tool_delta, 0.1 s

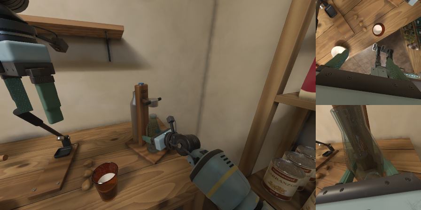R -33 329 474, -66 28 69, 72 0 69, 70. L -245 91 213, 0 100 0, 91 0 -41, 110. Camera 427, 0 34 94, 100 0 0

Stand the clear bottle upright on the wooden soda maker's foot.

R500500500500500500540 L500500500
